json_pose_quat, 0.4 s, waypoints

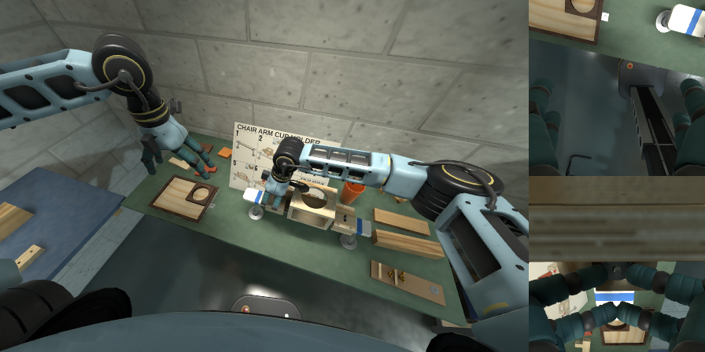R 450 18 170, 3 16 -99, -98 21 0, 12, tips 19 -14 109, 19 14 109, -19 6 108, -19 -7 108. L 388 240 372, 0 0 -100, 0 -100 0, 112, tips 19 66 131, 19 -66 131, -19 -66 131, -19 66 131. Base. Camera 129 10 694, 62 7 -79, 11 -99 0
{"right": {"position": [0.450, 0.018, 0.170], "rotation": [0.063, -0.625, 0.776, 0.054], "gripper": 0.012, "thumb": [0.019, -0.014, 0.109], "index": [0.019, 0.014, 0.109], "middle": [-0.019, 0.006, 0.108], "ring": [-0.019, -0.007, 0.108]}, "left": {"position": [0.388, 0.240, 0.372], "rotation": [0.001, 1.000, 0.001, -0.001], "gripper": 0.112, "thumb": [0.019, 0.066, 0.131], "index": [0.019, -0.066, 0.131], "middle": [-0.019, -0.066, 0.131], "ring": [-0.019, 0.066, 0.131]}, "base": [0.000, 0.000, 0.000]}

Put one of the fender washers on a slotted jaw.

{"right": {"position": [0.449, 0.017, 0.167], "thumb": [0.019, -0.015, 0.109], "index": [0.019, 0.015, 0.109], "middle": [-0.019, 0.007, 0.108], "ring": [-0.019, -0.008, 0.108]}}
